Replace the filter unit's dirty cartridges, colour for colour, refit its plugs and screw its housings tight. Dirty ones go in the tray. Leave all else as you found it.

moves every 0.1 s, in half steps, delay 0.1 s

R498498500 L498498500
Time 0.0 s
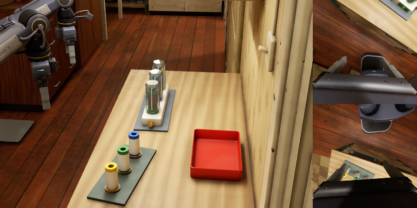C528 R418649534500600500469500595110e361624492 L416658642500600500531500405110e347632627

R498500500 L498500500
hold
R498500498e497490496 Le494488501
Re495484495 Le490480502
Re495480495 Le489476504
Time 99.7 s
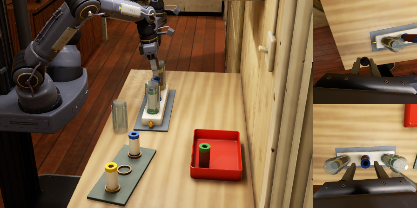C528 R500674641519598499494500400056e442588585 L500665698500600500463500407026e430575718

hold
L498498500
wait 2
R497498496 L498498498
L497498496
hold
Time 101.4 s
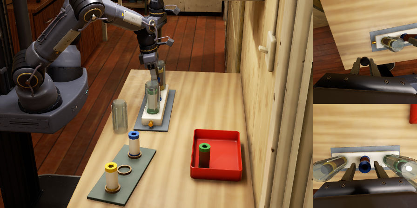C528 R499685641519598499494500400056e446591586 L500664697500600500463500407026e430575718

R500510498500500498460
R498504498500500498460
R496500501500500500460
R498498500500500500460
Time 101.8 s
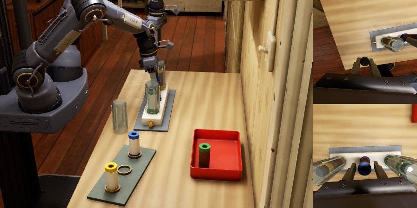C528 R499687641520598499494500400046e447592586 L500664697500600500463500407026e430575718

R498498500500500500461
hold
R498498498500502500500
R500492498500510500500
R500486498500524500500
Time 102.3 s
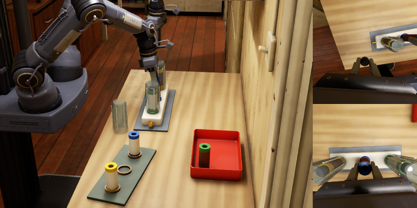C528 R499687641520598499493500400035e447592586 L500664697500600500463500407026e430575718

R498482498500540500500
R497480496500550498500
R497478496500552498500
R497476496500554498500
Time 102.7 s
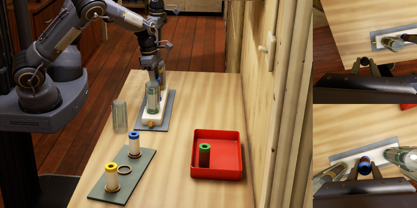C528 R499686641518598493464500407035e446591590 L500664697500600500463500407026e430575718

R498476498498554498500
R498476498498554498500
R497478496500554498500
R497478496500552498500
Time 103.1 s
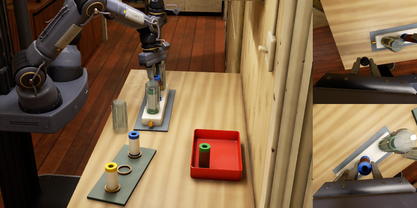C528 R499684641514598486431500428035e446590595 L500664697500600500463500407026e430575718

R496462499498544498500
R496462499498532498500
R496482499500516500500
R498500498
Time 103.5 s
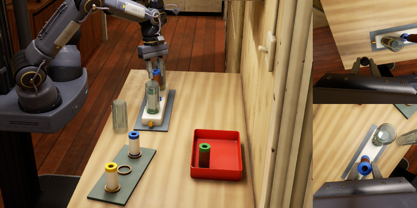C528 R499678640511598482413501450035e444588598 L500664697500600500463500407026e430575718

R498508498
hold
hold
hold
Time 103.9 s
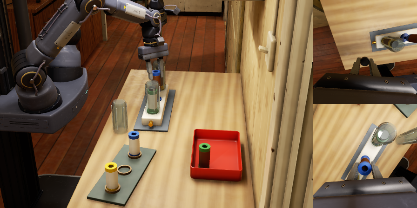C528 R499679640510598483413500451035e444589599 L500665697500600500463500407026e430575718

R506500491
R519500480500498500500
R538502464500496500500
R551502448500494500500
R558504432500492500500
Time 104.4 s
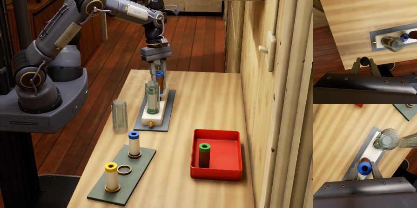C528 R503680636510598483414500450035e446590597 L500664697500600500463500407026e430575718

R562504419500490500500
R559504414500490498500
R554504408500490498500
R548504410500492498500
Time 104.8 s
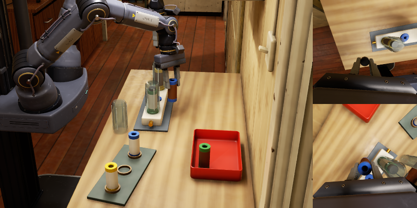C528 R516681620511598483417500444035e449594590 L500665697500600500463500407026e430575718

R545504402500492500500
R539504405500492500500
R536504400500490500500
R532506400500490500500
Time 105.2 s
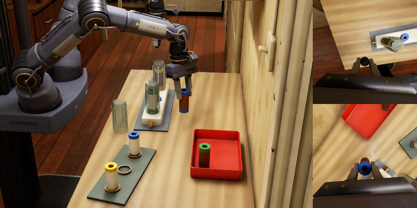C528 R526682600512598484421500439035e451598581 L500664697500600500463500407026e430575718

R528506399500492498500
R526504399500492498500
R528502399500492500500
R528504399500492500500
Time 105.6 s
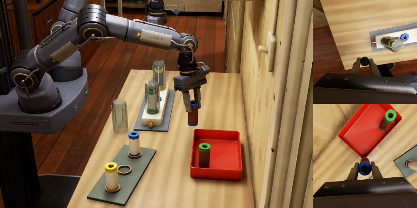C528 R533684579513598485425500434035e452603571 L500664697500600500463500407026e430575718

R525506404500492498500
R521502419500494498500
R515500440500494500500
R509500464
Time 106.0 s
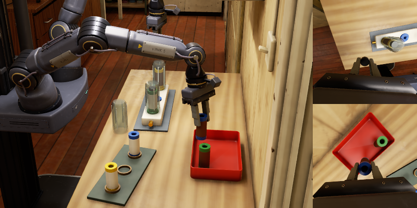C528 R539685558514598486429500430035e454610565 L500664697500600500463500407026e430575718

R503500481
hold
R498498498
hold
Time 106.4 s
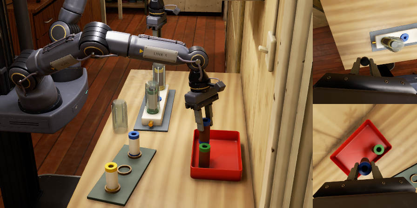C528 R540685553514598486430500429035e454613563 L500664697500600500463500407026e430575718

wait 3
R498496502
R499496504
hold
hold
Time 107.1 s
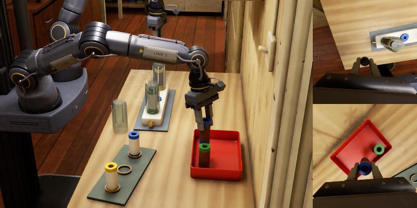C528 R540685553514598486430500429035e455613563 L500664697500600500463500407026e430575718

hold
R498508500
R498522500
R498540500
R498550500
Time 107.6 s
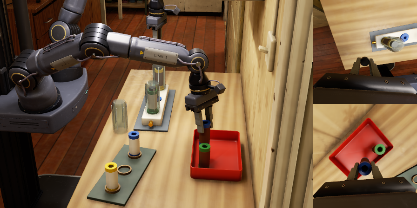C528 R540688554514598486430500429035e455614563 L500664697500600500463500407026e430575718

R496548499
R496534499
R498522500
R498512502500500498519
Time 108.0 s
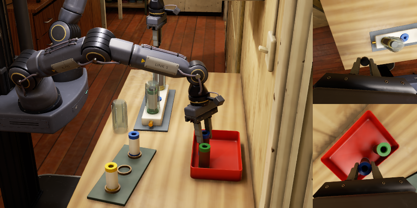C528 R540698553514598486430500429035e456618562 L500664697500600500463500407026e430575718

hold
R498500500
hold
hold
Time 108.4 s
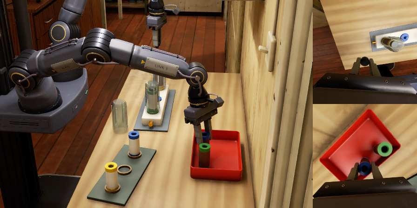C528 R540699553515598486430500429041e456618562 L500664697500600500463500407026e430575718

hold
R498496500
R498486500
R498472500
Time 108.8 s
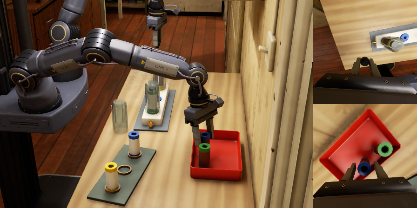C528 R540699553515598486430500429054e457618562 L500664697500600500463500407026e430575718

R498458500
R494454501
R480458502501498504500
R460464501503498506500
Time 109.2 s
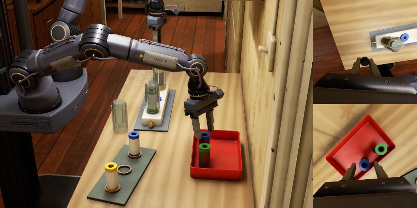C528 R539691554514598486430500429054e455615563 L500664697500600500463500407026e430575718

R429474499507498507500
R406482499507498507500e436446461
R394490500507498507500
R390494500507498507500
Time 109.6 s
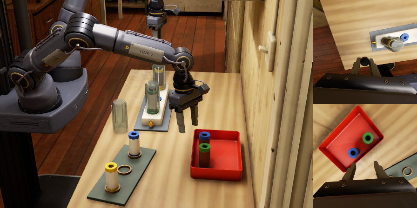C528 R524686554510599491431500427054e445605558 L500664697500600500463500407026e430575718

R388498499508498509500
R390500500508498509500
R392502500508498509500
R396502499505496507500
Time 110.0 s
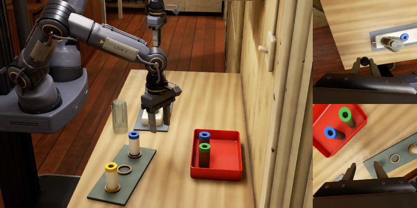C528 R501686554505600496432500426054e429594552 L500664697500600500463500407026e430575718

R408502499505498507500
R429500499505498505500
R455500500
R478500502
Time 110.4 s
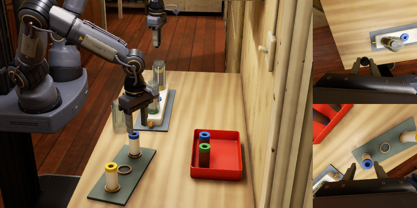C528 R483686553501600500434500425054e417587552 L500664697500600500463500407026e430575718

R490500502500500502500
hold
hold
hold
hold
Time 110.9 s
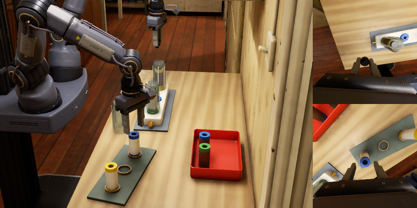C528 R482687553500600500434500425054e415586552 L500664697500600500463500407026e430575718

R498506500
R496516501
R496534499
R496546499
R496546501
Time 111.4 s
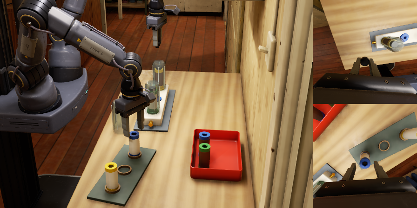C528 R481690553500600500434500425054e417587551 L500664697500600500463500407026e430575718

R498536500
R498522500
R498512500
hold
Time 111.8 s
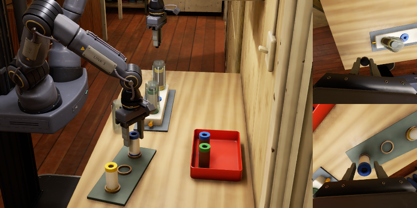C528 R481699553500600500434500425054e420591549 L500664697500600500463500407026e430575718

hold
R498498500500500500460
R498498500500500500460
R498498500500500500460
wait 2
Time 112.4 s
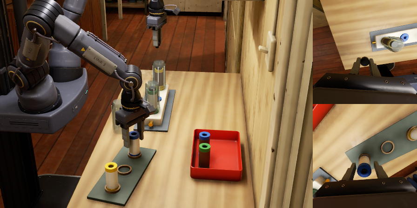C528 R481699553500600500434500425054e420591549 L500664697500600500463500407026e430575718

R498498502500500500460
R498500500500500500467
hold
R498498500
R498488500
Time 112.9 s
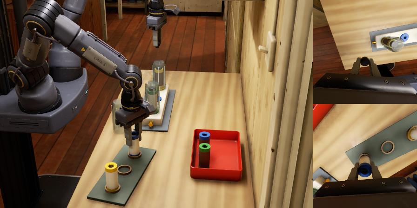C528 R481699553500600500434500425033e420591549 L500664697500600500463500407026e430575718

R500476502
R508466513500496500500
R519460527500494500500
R536460550500490500500
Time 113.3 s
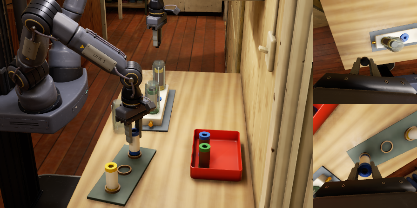C528 R482695554500600500435500424033e419589550 L500664697500600500463500407026e430575718

R550464572500488500500
R561470586500486500500
R564476590500486500500
R566478591500486500500
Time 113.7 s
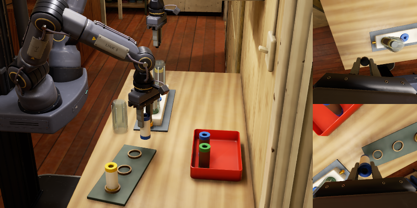C528 R492688568500600500441500419033e426590554 L500664697500600500463500407026e430575718

R564480590500488498500
R562482592500488498500
R559482595500486500500
R553482598500484500500
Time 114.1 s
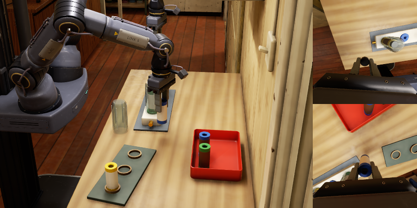C528 R506684587500600500449500414033e439594562 L500664697500600500463500407026e430575718

R544482602502484498500
R528482605502486498500
R510482606500484500500
R485482605500484500500
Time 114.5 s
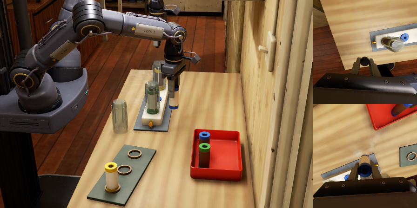C528 R516680609500600500459500409033e449599574 L500664697500600500463500407026e430575718

R460484601500484498500
R438488591500486500500
R426494583502486500500
R437504563502488500500
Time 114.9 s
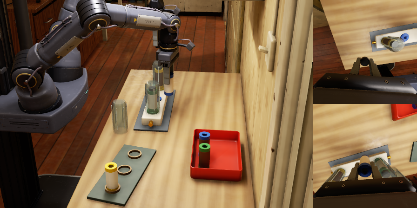C528 R509678630500600499470499405033e450597583 L500664697500600500463500407026e430575718

R450514546500490500500
R470516526500494502500
R486514511500496502500
hold
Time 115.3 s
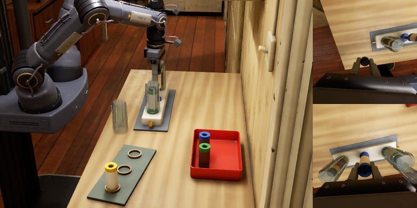C528 R499680641500600500477500403033e449594587 L500664697500600500463500407026e430575718

hold
hold
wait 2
R499498496
hold
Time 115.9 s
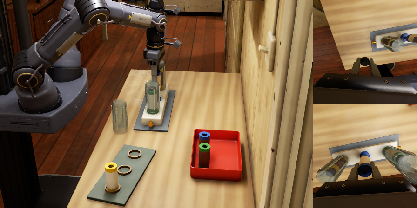C528 R499681641500600500478500402033e449595587 L500664697500600500463500407026e430575718

hold
hold
R498506500
R496516501
R496520501
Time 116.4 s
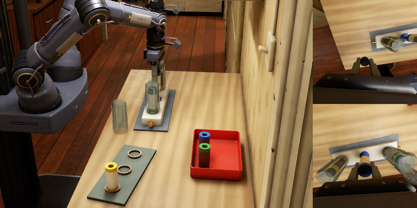C528 R499681641500600500478500402033e450595587 L500664697500600500463500407026e430575718

R498520500
R498522498
R498524498
R498526498
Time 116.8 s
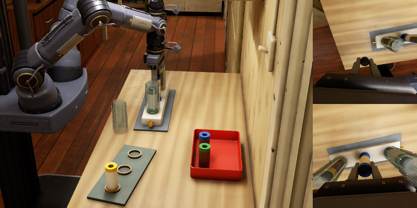C528 R499686641500600500478500402033e451596587 L500664697500600500463500407026e430575718

R498532498500500500500
R497534496
R497530496
R497526496
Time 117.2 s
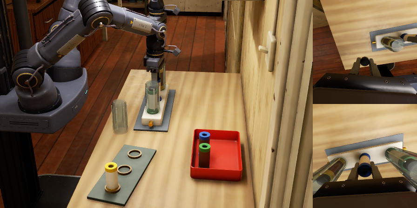C528 R499689641500600500478500402033e452597587 L500664697500600500463500407026e430575718

hold
R497520496
R497512496
R497504496
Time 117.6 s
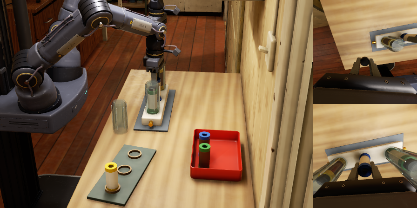C528 R499689641501600500478500402033e452598588 L500665697500600500463500407026e431575718

R497498496
R498496498
hold
hold
hold
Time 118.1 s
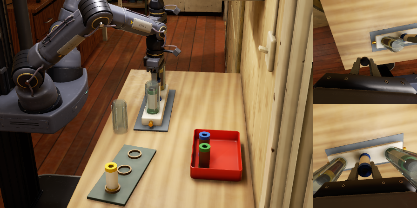C528 R499689641500600500478500402033e452597587 L500664697500600500463500407026e430575718

R498498498500500500519
R498498498500500500523
hold
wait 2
R498498498
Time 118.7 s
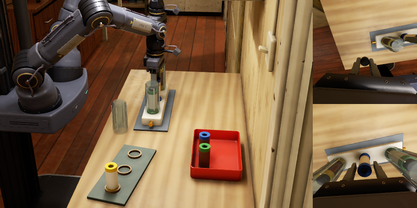C528 R499689641500600500478500402056e452597587 L500664697500600500463500407026e430575718

R498488498
R498474498 L497498496
R498458500 L497498486
R495444497 L496498470
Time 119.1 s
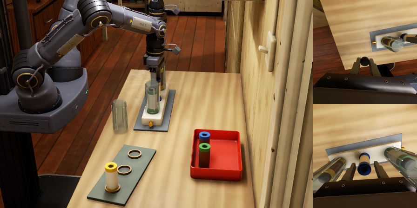C528 R499686641500600500478500402056e451596587 L500664697500600500463500407026e430575718

R490436488500498500500 L497500442
R479434475500496500518 L496500415
R462450452500494500500 L497498399
R448470430500494500500 L498498391
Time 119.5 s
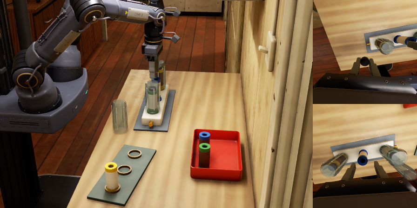C528 R497673639500600500479500402056e445591584 L499665686500600500463500407026e433575714

R438490418500494500500 L497500385
R435506416500494500500 L495502387
R436518418 L496506391
R436524418500496502500 L496510395
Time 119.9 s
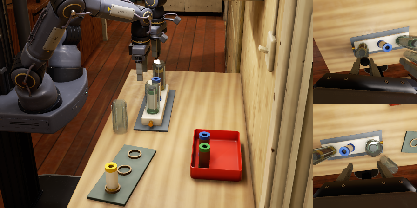C528 R484671623501600500484500401074e431584572 L499665662500600501463501407026e439577703

R436528418500494502500 L497514409
R441526424 L498518433
R449522436498496500500 L499516464498500498500
R461518452 L499510486
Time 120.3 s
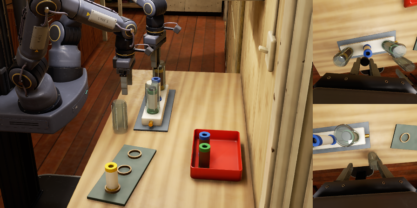C528 R471676605500600501487501401074e416579564 L499668643500600501463501407026e445580692

R474510470 L498506498
R487504486500500500500
hold
R498500498
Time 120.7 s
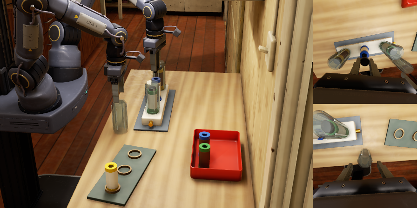C528 R466679598500600500488500401074e410578563 L498670641500600500463500407026e446581691

hold
L498498502
hold
R498498502
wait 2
R498498502
R499500504
